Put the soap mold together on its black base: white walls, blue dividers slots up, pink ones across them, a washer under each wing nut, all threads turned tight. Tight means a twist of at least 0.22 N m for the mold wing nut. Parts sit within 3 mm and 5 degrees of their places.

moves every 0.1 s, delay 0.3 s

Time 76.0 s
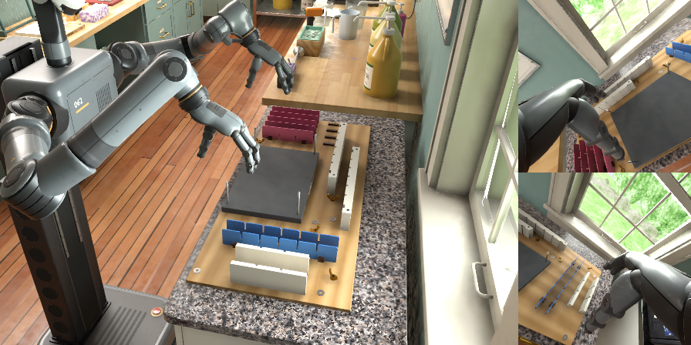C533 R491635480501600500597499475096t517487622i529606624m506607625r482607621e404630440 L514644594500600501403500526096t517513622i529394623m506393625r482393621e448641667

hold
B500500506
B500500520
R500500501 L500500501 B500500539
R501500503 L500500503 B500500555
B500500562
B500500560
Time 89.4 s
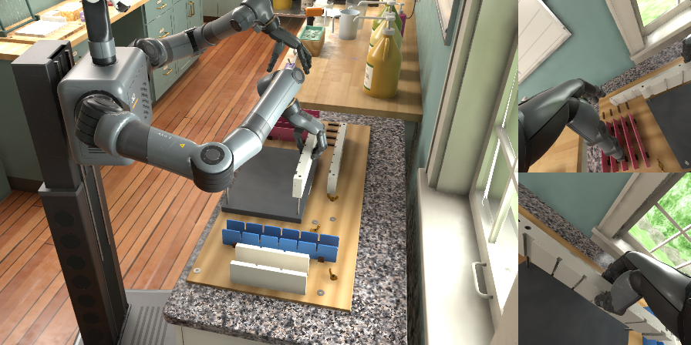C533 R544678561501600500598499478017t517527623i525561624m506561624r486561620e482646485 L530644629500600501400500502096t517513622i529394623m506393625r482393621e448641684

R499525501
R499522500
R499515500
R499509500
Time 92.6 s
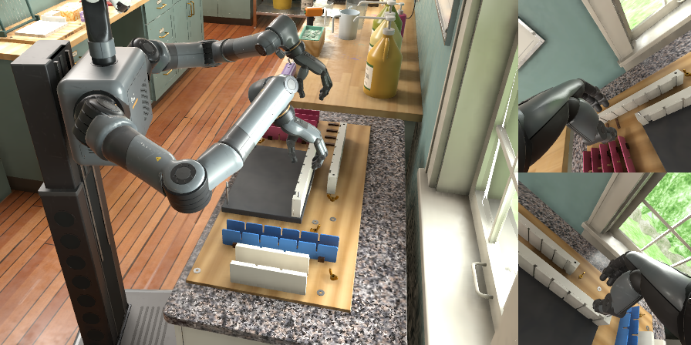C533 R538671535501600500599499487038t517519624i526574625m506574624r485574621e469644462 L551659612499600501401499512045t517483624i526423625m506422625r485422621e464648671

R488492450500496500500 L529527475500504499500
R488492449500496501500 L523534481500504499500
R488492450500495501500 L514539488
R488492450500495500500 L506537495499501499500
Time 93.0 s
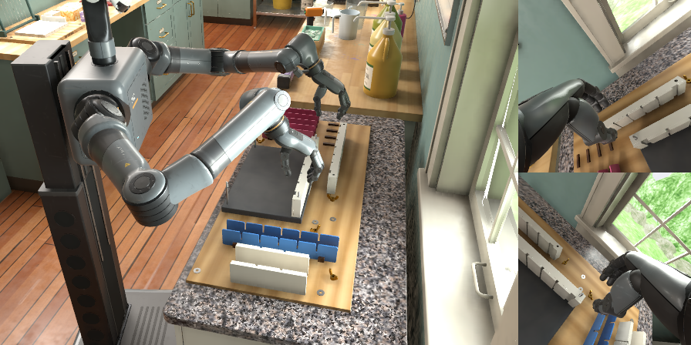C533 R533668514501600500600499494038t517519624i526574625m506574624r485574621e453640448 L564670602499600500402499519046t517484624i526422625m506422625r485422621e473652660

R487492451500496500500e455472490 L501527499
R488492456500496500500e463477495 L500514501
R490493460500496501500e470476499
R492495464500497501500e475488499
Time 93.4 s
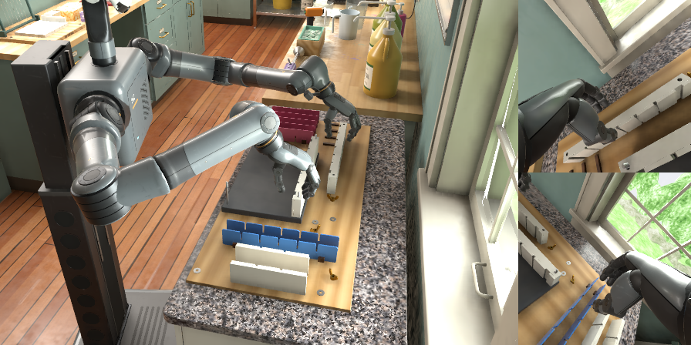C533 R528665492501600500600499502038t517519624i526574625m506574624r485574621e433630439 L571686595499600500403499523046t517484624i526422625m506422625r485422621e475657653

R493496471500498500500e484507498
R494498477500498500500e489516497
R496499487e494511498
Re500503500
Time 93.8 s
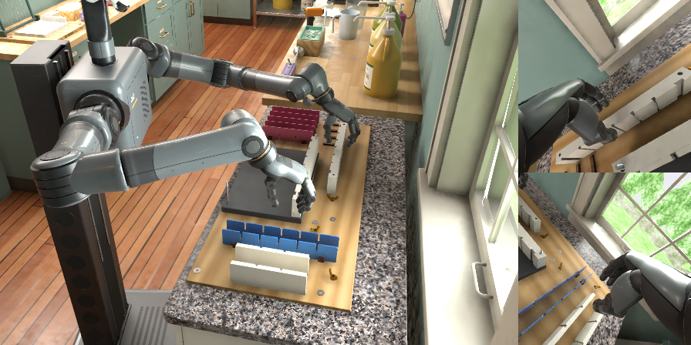C533 R524661475500600500600500508038t517519624i526574625m506574624r485574621e419621438 L571689595500600500403500523046t517484624i526422625m506422625r485422621e475658653

R500500500
hold
hold
hold
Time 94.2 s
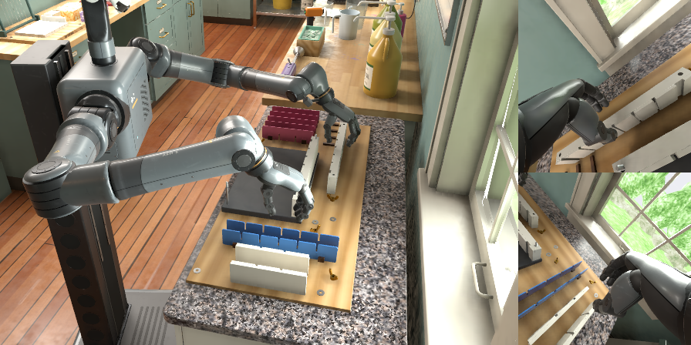C533 R523661469501600501600499510038t517519624i526574625m506574624r485574621e416626437 L571689595500600500403500523046t517484624i526422625m506422625r485422621e475658653

hold
hold
L499501500
L499507501
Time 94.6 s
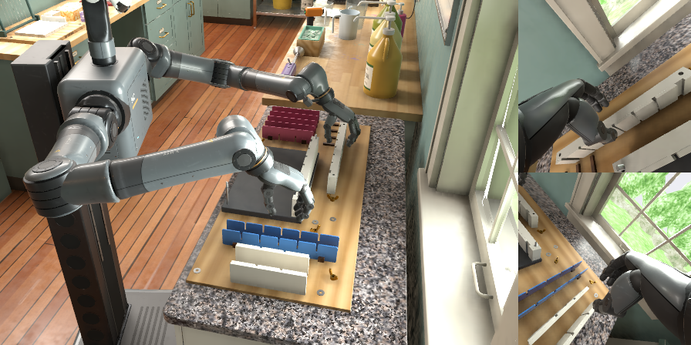C533 R523661469500600500600500509038t517519624i526574625m506574624r485574621e416626437 L571689596500600500403500523046t517484624i526422625m506422625r485422621e475659653

L498513501501500499500
L498518500
L499520500
L500517500
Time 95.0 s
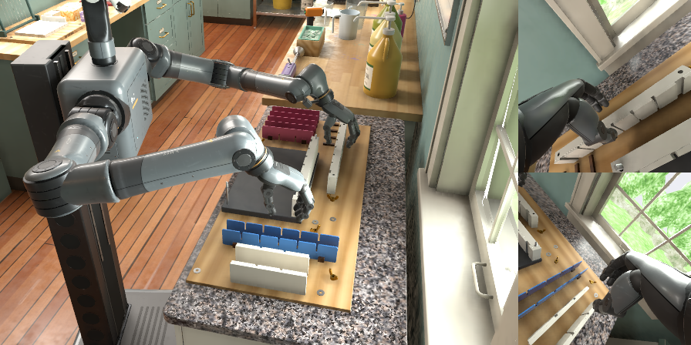C533 R523661469500600500600500509038t517519624i526574625m506574624r485574621e416626437 L571691596500600500403500523046t517484624i526422625m506422625r485422621e474659653

L500512500
L500506501
hold
hold
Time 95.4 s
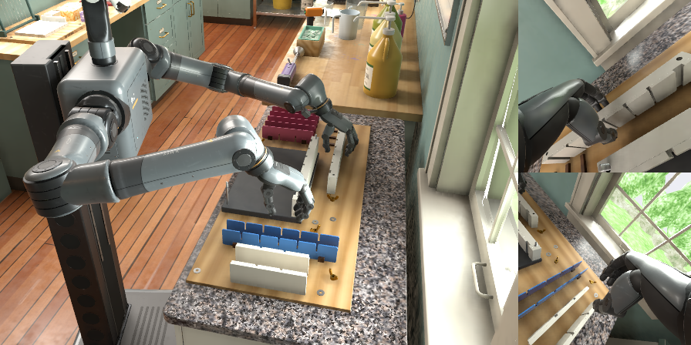C533 R523661469500600500600500509038t517519624i526574625m506574624r485574621e416626437 L571698596501600501403501523046t517484624i526422625m506422625r485422621e473662653

hold
Lt500495500i500505500m500505500r500505500
hold
Li500505500m500505500r500505500
Lt500496500i499505500m500505500r500505500
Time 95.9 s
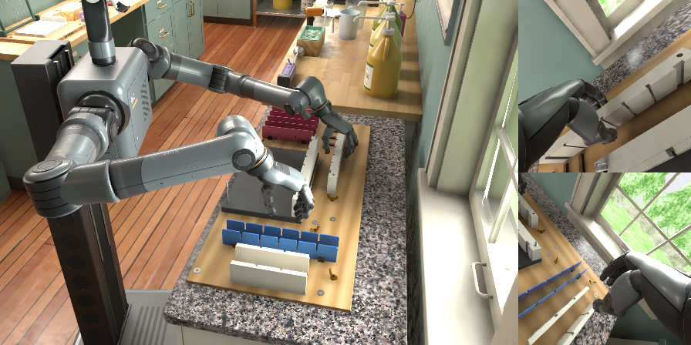C533 R523661469500600500600500509038t517519624i526574625m506574624r485574621e416626437 L571699596501600501403501523045t517484624i526422625m506422625r485422621e473663653

Lt500496500i499505500m500505500r500505500
Lt500495500i499505500m500505500r500505500
Lt500495500i499506500m500505500r500505500
Lt500495500i499506500m500505500r500505500
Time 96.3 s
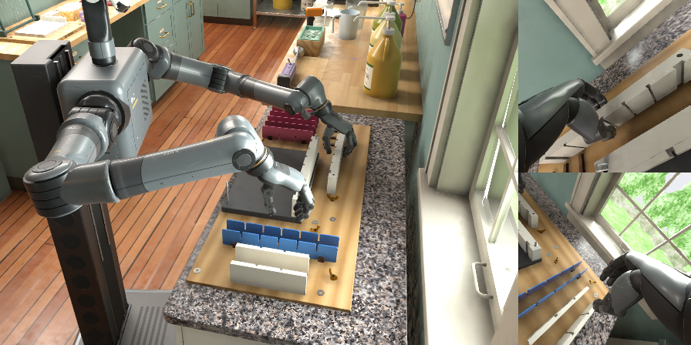C533 R523661469500600500600500509038t517519624i526574625m506574624r485574621e416626437 L571699596501600501403501523033t517479624i526429625m506429625r485429621e473663653

Lt500495500i500501500m500500499r500505500
Lt500495500m500498500r500505500
Lt501487497i499508498m500504499r500505499
Lt503474491i499516495m500509498
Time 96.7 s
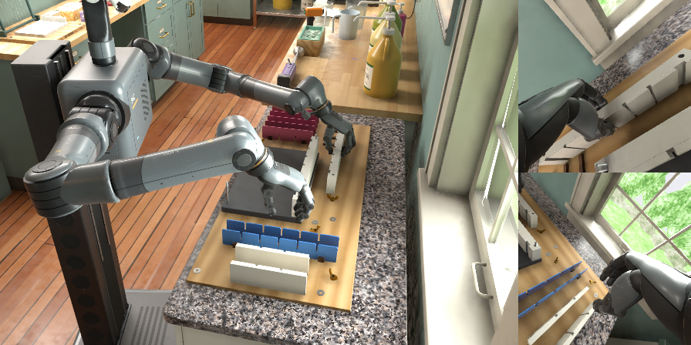C533 R523661469500600500600500509038t517519624i526574625m506574624r485574621e416626437 L571699596501600501403501523022t517473624i525435625m506435625r486435621e473663653

Lt504465484i498522492m500512496r501507498
Li498520492
L500491500t504465484i498522492m500511496
L500476500
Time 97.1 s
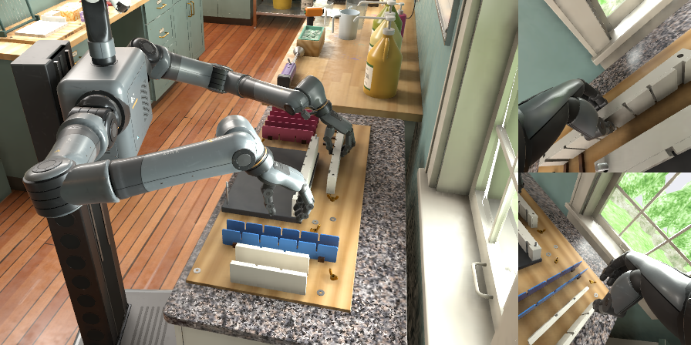C533 R523661469500600500600500509038t517519624i526574625m506574624r485574621e416626437 L571699596501600501403501523018t517471624i525436625m506436624r486436621e473663653

L500459500e506483503
L499448500e508477503
L495447498500504500500e507477504
L488453496500513500500
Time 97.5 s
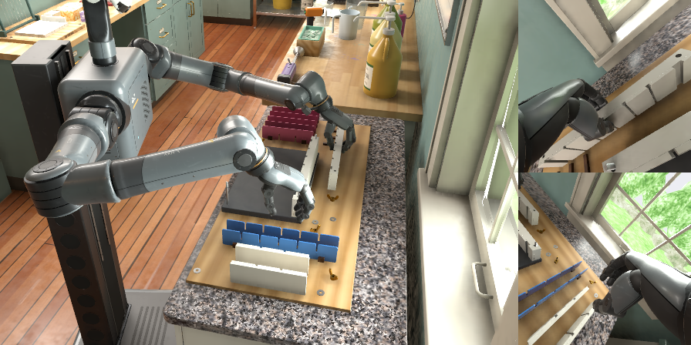C533 R523661469500600500600500509038t517519624i526574625m506574624r485574621e416626437 L571694596501600501403501523018t517471623i525437625m506436625r486437622e473662653

L481469495500522500500
L476484494500528500500
L473496493500531500500
L472499492500533500500
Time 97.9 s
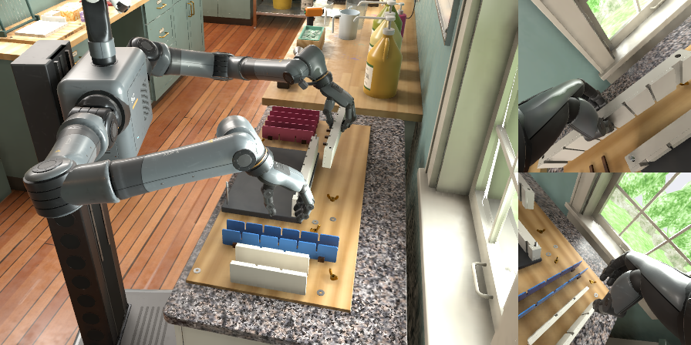C533 R523661469500600500600500509038t517519624i526574625m506574624r485574621e416626437 L568674595501600501406501535017t517471623i525437625m506436625r486437622e475653655

L472499491500533501500
L472500491500532501500
L472500491500532501500
L472500492500533500500
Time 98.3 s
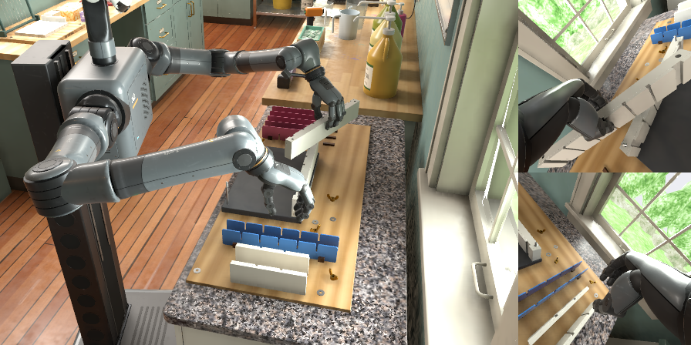C533 R523661469500600500600500509038t517519624i526574625m506574624r485574621e416626437 L556672592502600501432501573017t517471623i525437625m506436625r486437622e472652661

L472500492500533500500
L472500492500532501500
L472500491500532501500
L471500491500533501500
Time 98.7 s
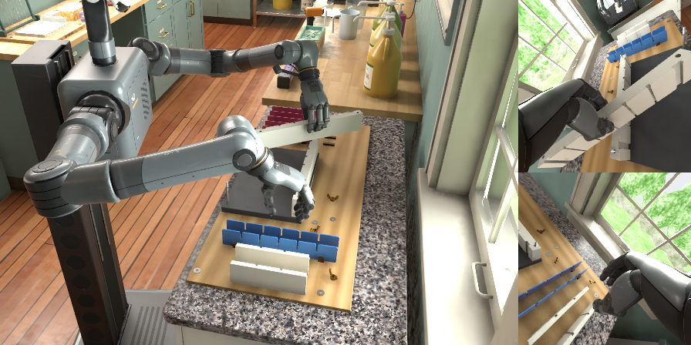C533 R523661469500600500600500509038t517519624i526574625m506574624r485574621e416626437 L545672588502600500473500596017t517471623i525437625m506436625r486437622e472652661

L471499491500533501500
L472500491500532501500
L472500491500532500500
L472500491500532500500
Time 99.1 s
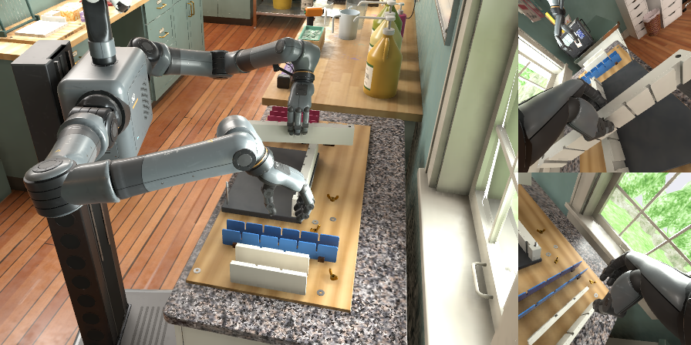C533 R523661469500600500600500509038t517519624i526574625m506574624r485574621e416626437 L533673584501600500521500598017t517471623i525437625m506436625r486437622e473653659

L472499491501532500500e508492490
L471500491501533500500e509479495
L472500491501533500500e509471497
L472500492500532501500e509468496
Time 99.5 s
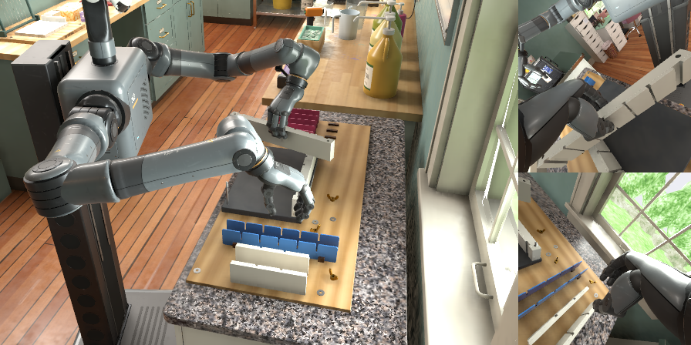C533 R523661469500600500600500509038t517519624i526574625m506574624r485574621e416626437 L521673580502600500563499578017t517470623i525437625m506436625r486437622e476653654

L472499492500532501500e509468493
L472499492500532500500e508470491
L472499491500532500500e508468488
Re500501500 L472499491501531500500e507468486
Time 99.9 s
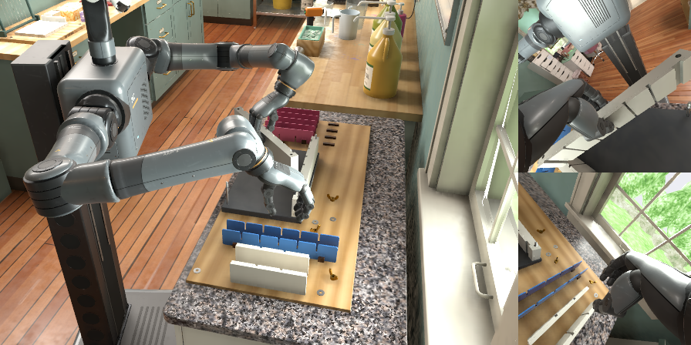C533 R523661469500600500600500509038t517519624i526574625m506574624r485574621e416626437 L509674577501600500592499539017t517470623i525437625m506436625r486437622e480643652

L476499493501527500500e506475485
L481499495500521500500e503484490
L489499498500513500500e502490493
L495498499500505500500e501494496
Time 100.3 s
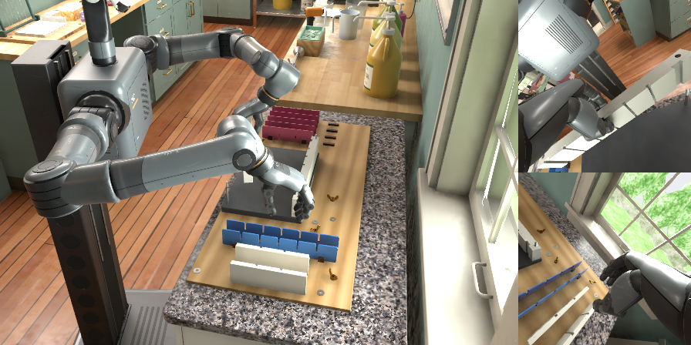C533 R523661469500600500600500509038t517519624i526574625m506574624r485574621e416626437 L498674573502600500600498493017t517470623i525437625m506436625r486437622e483629647

L499498500
hold
Lt504466485i498522491m500511495r500507497
hold
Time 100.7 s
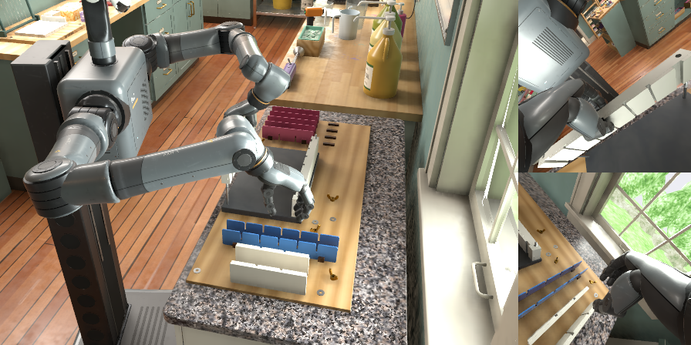C533 R523661469500600500600500509038t517519624i526574625m506574624r485574621e416626437 L494674572502600500597498477017t517470623i525437625m506436625r486437622e485624643

hold
hold
L503498501500502502500r500505498
L506498503501504504500e502495493
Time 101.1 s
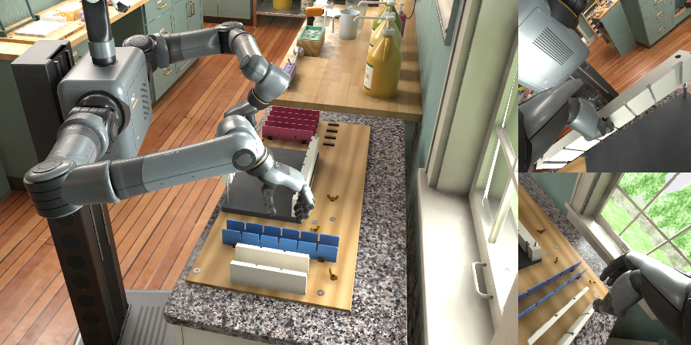C533 R523661469500600500600500509038t517519624i526574625m506574624r485574621e416626437 L494674572502600500597498477017t517471624i525437625m506437624r486437621e484624644

hold
hold
L499499500500500500500
hold
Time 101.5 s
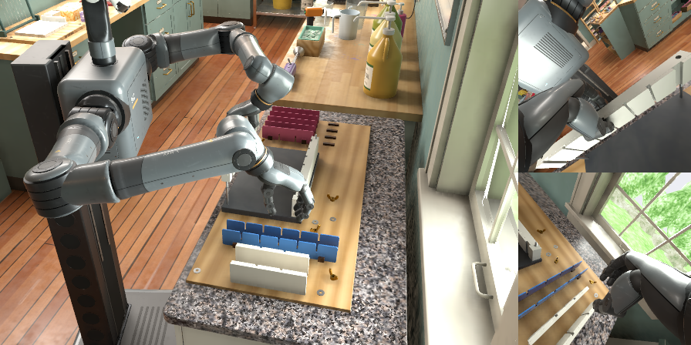C533 R523661469500600500600500509038t517519624i526574625m506574624r485574621e416626437 L495674573498600500597502474017t517471624i525437625m506437624r486437621e485624642

hold
L500498500
hold
hold
hold
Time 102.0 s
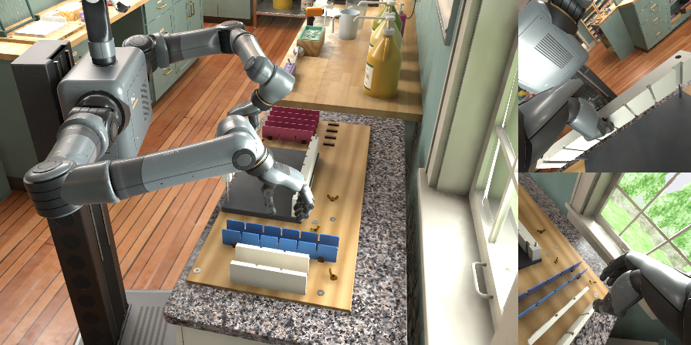C533 R523661469500600500600500509038t517519624i526574625m506574624r485574621e416626437 L495674573498600500597502474017t517471624i525437625m506437624r486437621e485623642

hold
L499499501501500499500e500494499
L499500501e500491498
L500501501501501500500e500491497
L500502500e500494497
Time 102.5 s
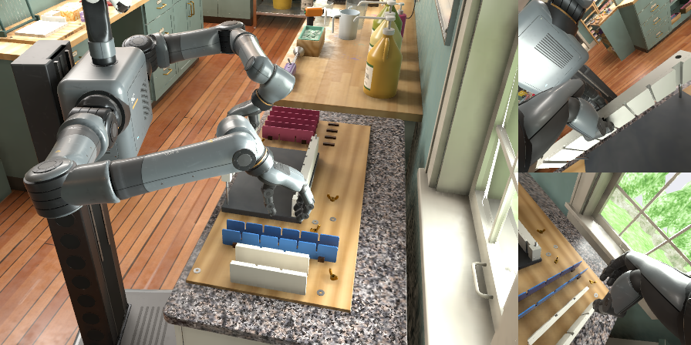C533 R523661469500600500600500509038t517519624i526574625m506574624r485574621e416626437 L495674573498600500597502474017t517471624i525437625m506437624r486437621e485623642

L500502500e500498499
L499502500
L499503500
L499503500
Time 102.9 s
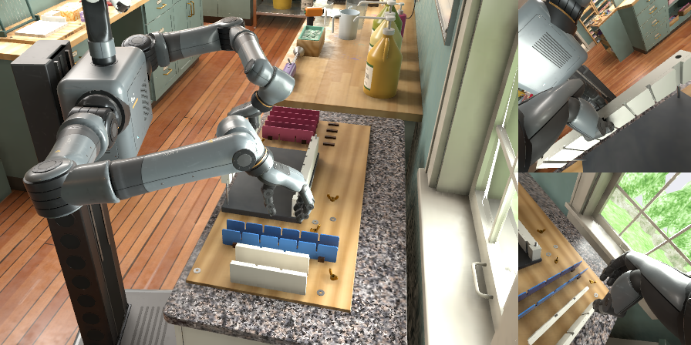C533 R523661469500600500600500509038t517519624i526574625m506574624r485574621e416626437 L495675573498600502596502473017t517471624i525437625m506437624r486437621e485620641

L500503500
hold
L500500500m500511495r500504499
hold
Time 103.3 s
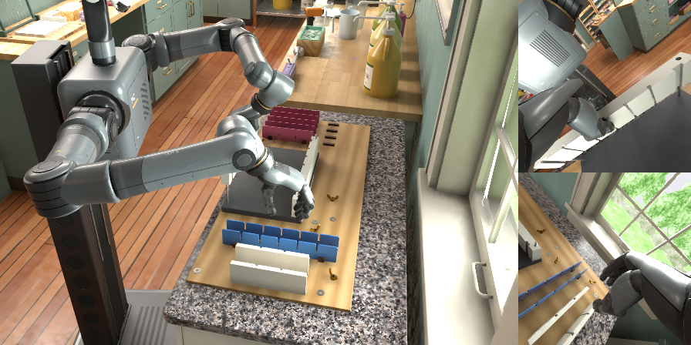C533 R523661469500600500600500509038t517519624i526574625m506574624r485574621e416626437 L495677573498600502596502473017t517471624i525437625m506437624r486437621e485621641

hold
hold
hold
L499507500
L499516500500500499500
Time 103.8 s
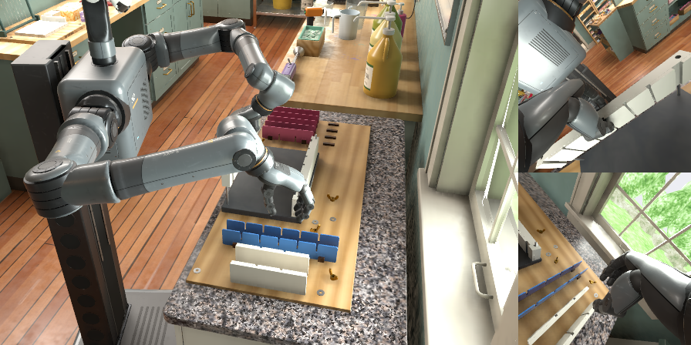C533 R523661469500600500600500509038t517519624i526574625m506574624r485574621e416626437 L496678573498600502596502473017t517471624i525437625m506437624r486437621e485622641

L499522500
L499524500e501510499
L499524500e501508498
L499521500
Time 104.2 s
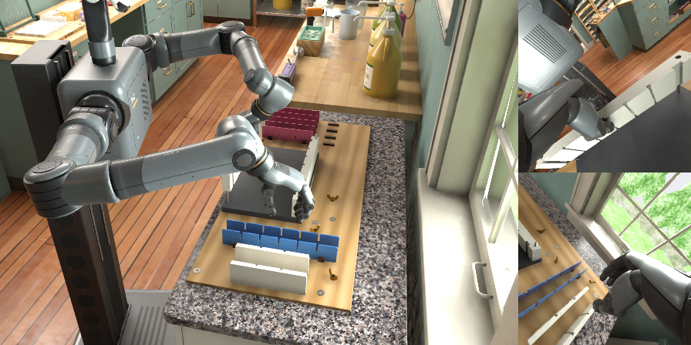C533 R523661469500600500600500509038t517519624i526574625m506574624r485574621e416626437 L495683573499600502596502474017t517471624i525437625m506437624r486437621e485623641

L499515500
L499510500
L499504500
hold
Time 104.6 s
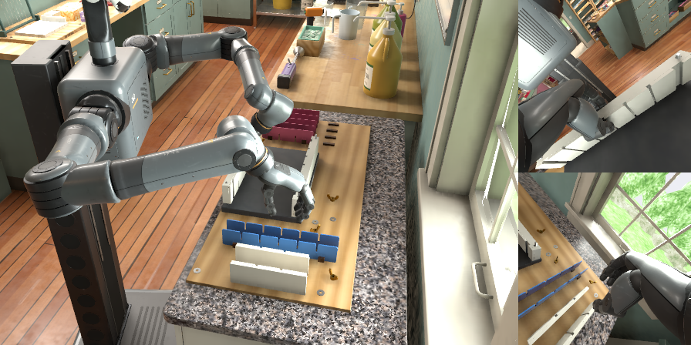C533 R523661469500600500600500509038t517519624i526574625m506574624r485574621e416626437 L496693573499600502596502474017t517471624i525437625m506437624r486437621e486628640

hold
L499500500
L499501501t503474491i499517494m500508497r500503499
Lt501491498i500506498m500503499r500501500
L499500501t500501500i500499500m500499500r500499500
Lt500501500i500498500r500498500
L500499500t500501500i500498500m500498500r500497500
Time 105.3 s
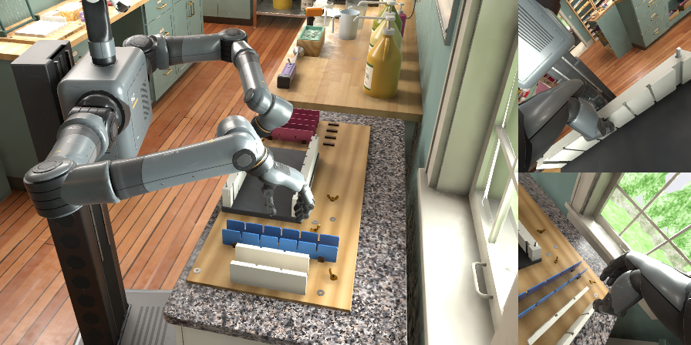C533 R523661469500600500600500509038t517519624i526574625m506574624r485574621e416626437 L496695573499600502596502474018t517471624i525437625m506437624r486437621e486629640

Lt500501500i500498500m500497500r500497500
L500496500t500504499i501495500m500494500r500495500
L499485500t500509499i501491500m500490500r499491500
L500471501500499500500t500507500m500493501r499493500
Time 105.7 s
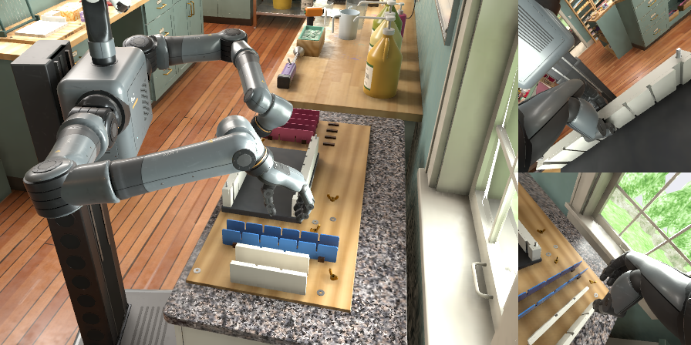C533 R523661469500600500600500509038t517519624i526574625m506574624r485574621e416626437 L495694573499600502596502474023t517474624i525435625m506435624r486435621e486629640

L502460504500495500500t500503500m500496500e496478508
L503456509500490500500i500499500e493476514
L506466517500481500500e489483524
L509480524500473500500e484489533
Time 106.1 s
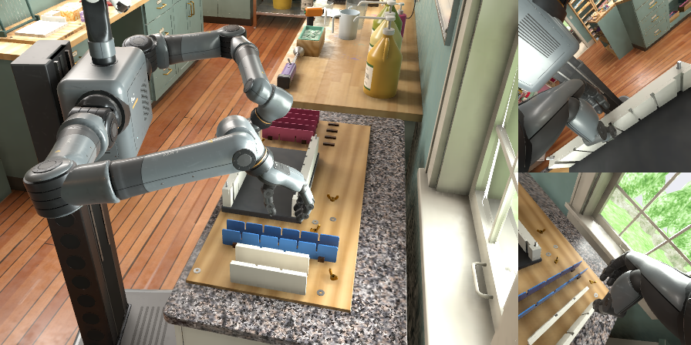C533 R523661469500600500600500509038t517519624i526574625m506574624r485574621e416626437 L495686573499600502597502475039t517482623i526426625m506426625r485426621e486627641

L511490528500468500500e480491537
L510494529500467500500
L510496529500468501500
L509495528500468500500
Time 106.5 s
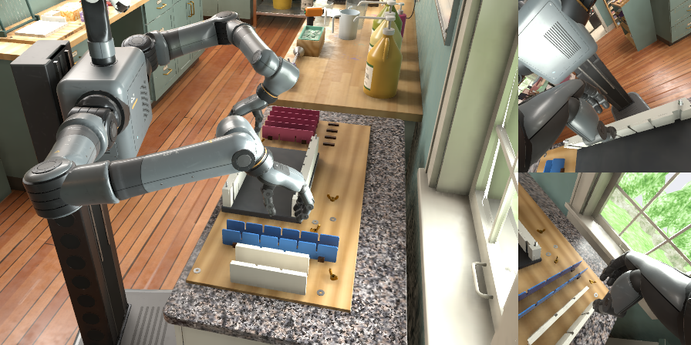C533 R523661469500600500600500509038t517519624i526574625m506574624r485574621e416626437 L498673581499600501600501506039t517481623i526426625m506426624r485426621e481619650

L510495527500468500500
L510495527500469500500e470492528
L510495528500469500500e469490525
L510495528500468500500e467491524
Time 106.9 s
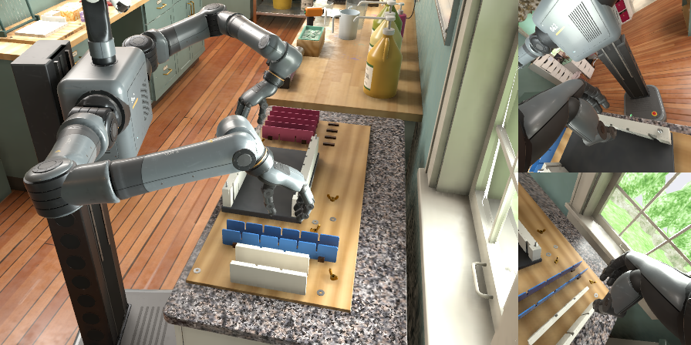C533 R523661469500600500600500509038t517519624i526574625m506574624r485574621e416626437 L502671593499600501585501552039t517481623i526426625m506426624r485426621e470617666

L510495528500468500500
L510495528500468499500
L510495528500468499500
L510495528500468500500
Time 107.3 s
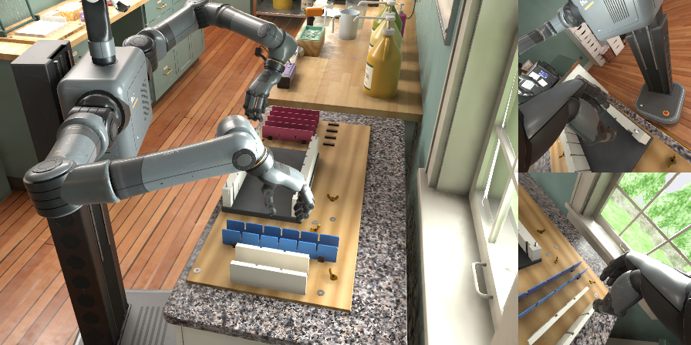C533 R523661469500600500600500509038t517519624i526574625m506574624r485574621e416626437 L507669604499600500552501585039t517481623i526426625m506426624r485426621e457613677

L509495527500469500500
L509495527500469500500
L509495528500468500500
L510495528501468499500
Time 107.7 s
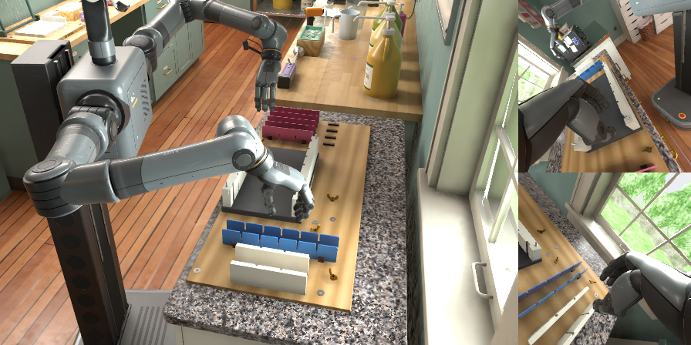C533 R523661469500600500600500509038t517519624i526574625m506574624r485574621e416626437 L511667617499600499507501600039t517481623i526426625m506426624r485426621e442611684

L510495527501468499500
L510495527500468500500
L510495527500468500500
L510494528500468500500
